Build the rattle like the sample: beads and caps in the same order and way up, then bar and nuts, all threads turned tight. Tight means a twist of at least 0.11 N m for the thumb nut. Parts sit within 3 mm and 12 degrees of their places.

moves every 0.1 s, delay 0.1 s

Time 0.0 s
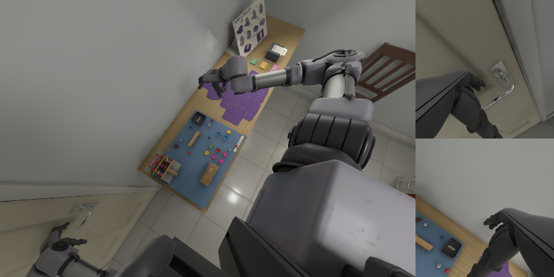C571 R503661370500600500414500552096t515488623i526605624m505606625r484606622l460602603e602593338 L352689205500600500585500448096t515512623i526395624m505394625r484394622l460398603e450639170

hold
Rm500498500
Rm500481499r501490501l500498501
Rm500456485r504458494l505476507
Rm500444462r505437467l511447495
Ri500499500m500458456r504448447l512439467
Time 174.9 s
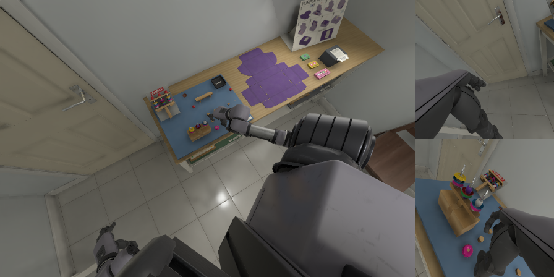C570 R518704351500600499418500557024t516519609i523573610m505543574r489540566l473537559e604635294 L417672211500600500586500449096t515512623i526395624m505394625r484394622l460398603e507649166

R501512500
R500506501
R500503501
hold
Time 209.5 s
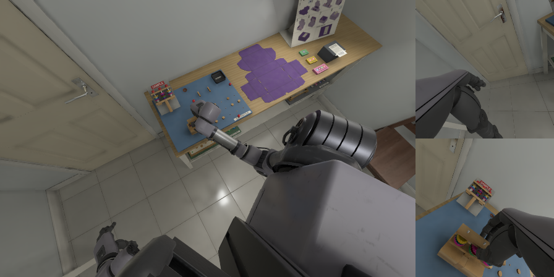C572 R485684342500600500447500585021t515529624i522564625m505564626r488543556l472540550e560650271 L412672203500600500586500449096t515512623i526395624m505394625r484394622l460398603e502649157

Rt500496500i501505500m500505500
Rt500495501r500498505l500499504
Rr500499505l501498506
Rt500498500r500499505l501498506
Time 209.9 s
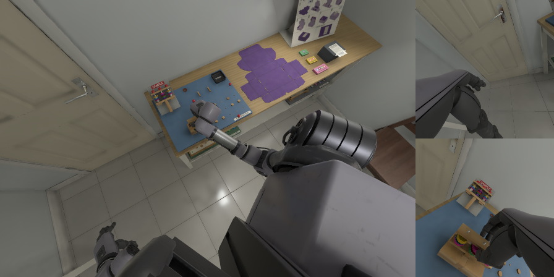C572 R485684342500600500447500585029t515525624i522569625m505569626r488541560l473539554e560650271 L412672203500600500586500449096t515512623i526395624m505394625r484394622l460398603e502649157

Rr500499505l500499504
Rr500499505l500499503
Rr500499504
R500499500l500500502
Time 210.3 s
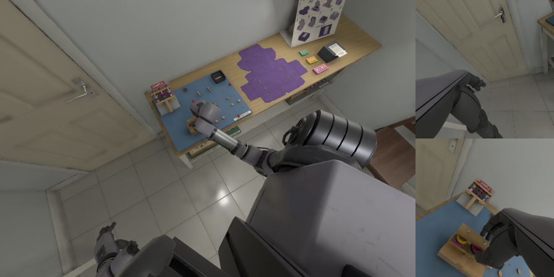C572 R485684342500600500447500585030t515524624i522569625m505569626r489540565l473537558e560650271 L412672203500600500586500449096t515512623i526395624m505394625r484394622l460398603e502649157

R500498500
R500496500
R500492501
R500486502
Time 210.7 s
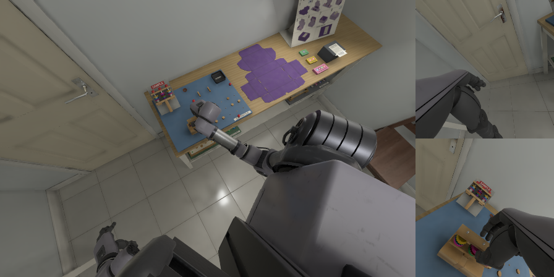C572 R485682342501600500447500585030t515524624i522569625m505569626r489540566l473538560e560650272 L412672203500600500586500449096t515512623i526395624m505394625r484394622l460398603e502649157

R498484513
R494486529500499500500
R491493544500497500500
R490504550500497500500
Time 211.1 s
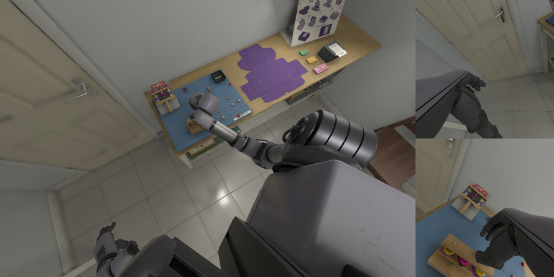C572 R483677353500600500445500584030t515524624i522569625m505569626r489540566l473538560e559648285 L412672203500600500586500449096t515512623i526395624m505394625r484394622l460398603e502649157

R491516551500497501500
R491525549500496501500
R491532546500496500500
R492537541501497500500
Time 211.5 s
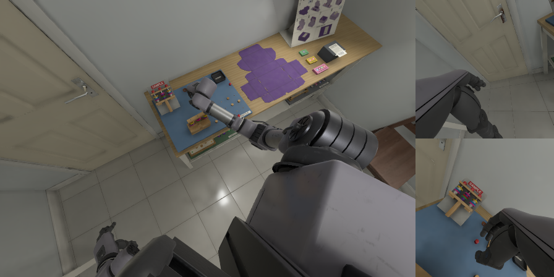C572 R479686374500600499441501581030t515524624i522569625m505569626r489540566l473538560e554644301 L413672203500600500586500449096t515512623i526395624m505394625r484394622l460398603e502649157

R493540535501497501500
R494540529501497501500
R495535522501497500500
R496526514
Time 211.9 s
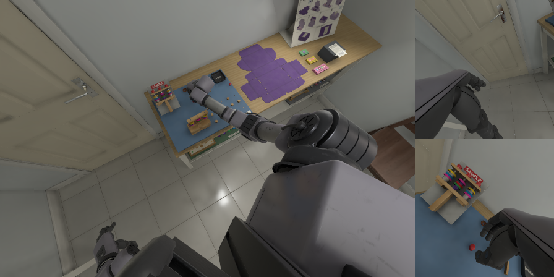C572 R477701387500600499438501578030t515524624i522569625m505569626r489540566l473538560e546640307 L412672203500600500586500449096t515512623i526395624m505394625r484394622l460398603e502649157

R498517507
R499511503
R499506501
hold
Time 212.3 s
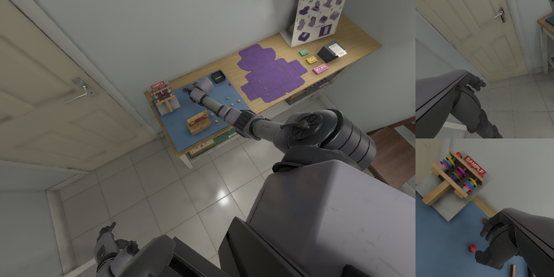C572 R476707390500600500437500578030t515524624i522569625m505569626r489540566l473538560e539638309 L412672203500600500586500449096t515512623i526395624m505394625r484394622l460398603e502649157

hold
hold
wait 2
R499507499t500501500i500499500
R497514498
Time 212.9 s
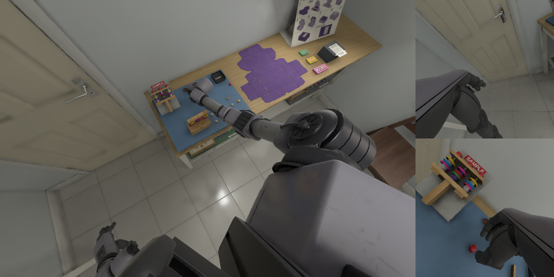C572 R475709390500600500437500578030t515524624i522569625m505569626r489540566l473538560e538638309 L412672203500600500586500449096t515512623i526395624m505394625r484394622l460398603e502649157

R497516498
R498516498
R499514499
R500511499
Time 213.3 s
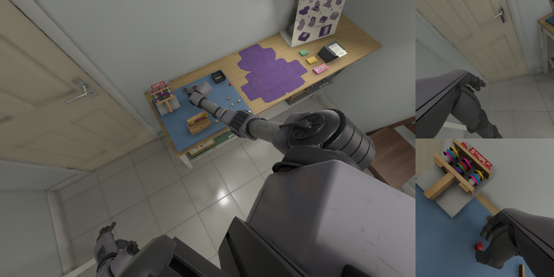C572 R475715389500600500437500578029t515525624i522569625m505569626r489540566l473538560e534637309 L412672203500600500586500449096t515512623i526395624m505394625r484394622l460398603e502649157

R500506500
R500504501
hold
hold
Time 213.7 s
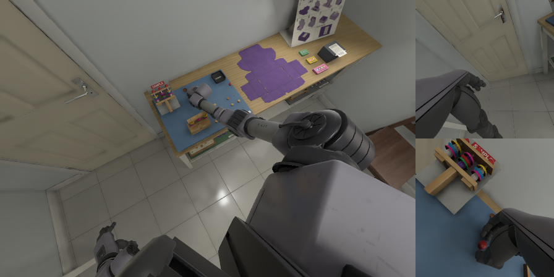C572 R474717389500600500437500578029t515525624i522569625m505569626r489540566l473538560e532636310 L412672203500600500586500449096t515512623i526395624m505394625r484394622l460398603e502649157

hold
Ri500499500m500498500
Rt500504500i500495500m500494500
Rt500508500
Rt500504500i500495500m500494500
Rt500503500i500495500m500495500
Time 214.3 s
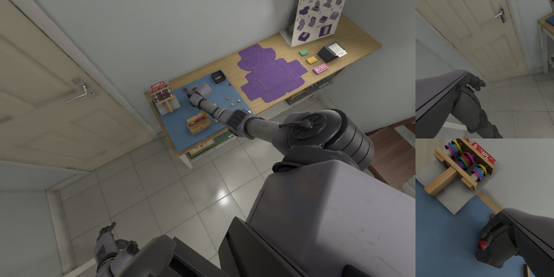C572 R474717389500600500437500578021t515528624i522565625m505565626r489540566l473538560e532636310 L412672203500600500586500449096t515512623i526395624m505394625r484394622l460398603e502649157

Rt500503500
Ri500497500
Rt501500500i500499500
Rt501508497i500495498m500494497r500500499l500500499
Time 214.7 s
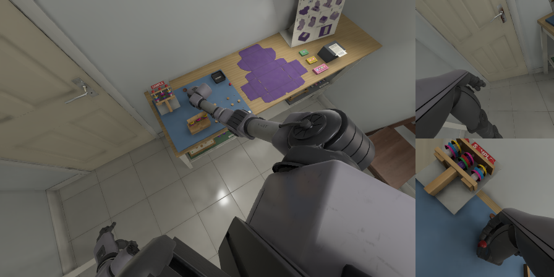C572 R474717389500600500437500578014t515532624i522560625m505561626r489540566l473538560e532636310 L412672203500600500586500449096t515512623i526395624m505394625r484394622l460398603e502649157

Rt502516494i499491497m500490495r500500497l500500497
Rt501518494
R500498500i499492497m500491496r500500497
R500494500i499491497r500500497l500500498
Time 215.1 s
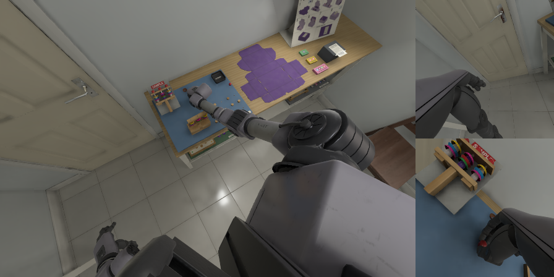C572 R474717389500600500437500578010t515534623i521559625m505559625r489540563l473538557e532636310 L412672203500600500586500449096t515512623i526395624m505394625r484394622l460398603e502649157

R500488499i499492497l500500498
R500483497500499500500t501515495m500492497r500500497l500500498
R500476489500492500500t501514495i499493498r500501497l500500498
R500471480500483500500t501513496i500494498l500501498
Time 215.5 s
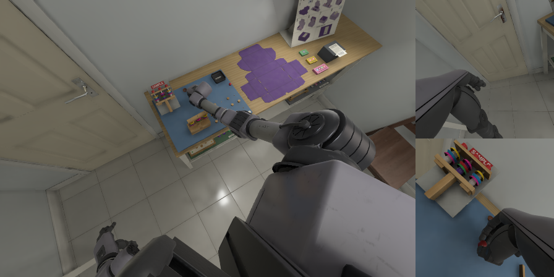C572 R474711388500600500436500577010t515534624i521558625m505559625r489540560l473538555e539639308 L412672203500600500586500449096t515512623i526395624m505394625r484394622l460398603e502649157

R500472474499473500500m500493497r500501497l500501498
R499473471499465500500t501511497r500501498l500501498
R498473470499461500500i500495498m500494497l500501498
R499475469499460500500t501510497r500501499
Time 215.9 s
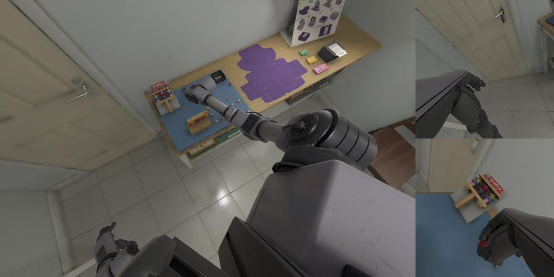C572 R474699377501600501410500544010t515533624i521558625m505559625r488542557l473539552e551640309 L412672203500600500586500449096t515512623i526395624m505394625r484394622l460398603e502649157

R499475468499459501500i500496499m500495498r500501499l500501499
R499477469499460501500
R498476468499459500500
R498477468499460500500
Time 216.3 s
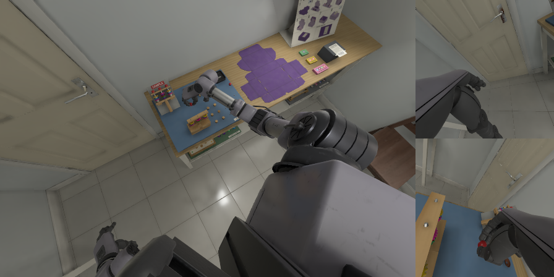C572 R474690365500600501400500493011t515533624i521559625m505559625r488543556l472540551e556638312 L412672203500600500586500449096t515512623i526395624m505394625r484394622l460398603e502649157

R499478467498460500500
R499479467498461500500
R498481467499462500500t501509497
R498483469499465500500
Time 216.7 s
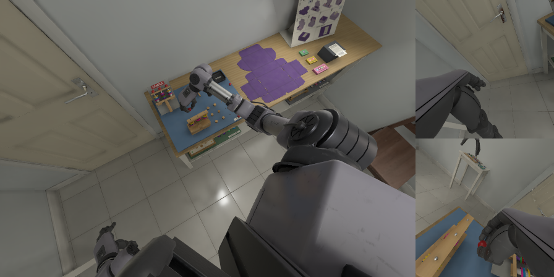C572 R474681351500600501420500439011t515533624i521559625m505559625r488543556l472540551e551636315 L412672203500600500586500449096t515512623i526395624m505394625r484394622l460398603e502649157

R498488476499477499500t501508498
R499493483499488499500t501509497
R499498489
R499501493499498500500
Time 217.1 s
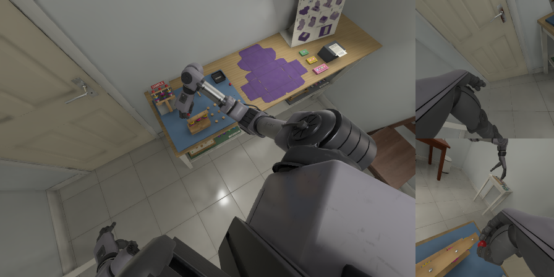C572 R473675340500600500448500415011t515533624i521558625m505559625r488543556l472540551e544638311 L412672203500600500586500449096t515512623i526395624m505394625r484394622l460398603e502649157

hold
Rt501511497i500495498m500494498
R500500500
Rt501512497m500494497
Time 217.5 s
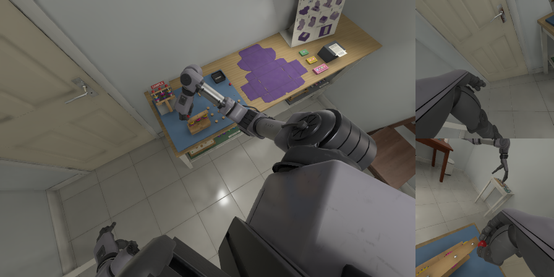C572 R473676338500600500449500414010t515533623i521558625m505559625r488543556l472540551e544638311 L412672203500600500586500449096t515512623i526395624m505394625r484394622l460398603e502649157

hold
hold
Rt501510497m500494498
hold
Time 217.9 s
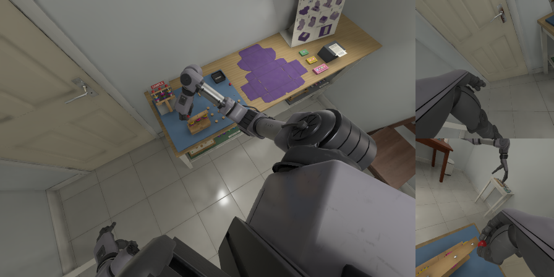C572 R473676338500600500449500414010t515533624i521559625m505559625r488543556l472540551e544638311 L412672203500600500586500449096t515512623i526395624m505394625r484394622l460398603e502649157

hold
R504501498t500509498i500496499m500495498
R507502496t500508498
R508502495
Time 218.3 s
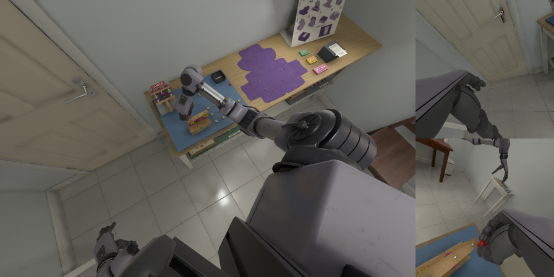C572 R474676338500600500449500414011t515533624i521559625m505559626r488543556l472540551e546638311 L412672203500600500586500449096t515512623i526395624m505394625r484394622l460398603e502649157

R506502496t501507498i500497499m500496498
R503503498t501506498i500498499
R502504499t500505498m500497498r500500501
R501504500m500497499l500500501
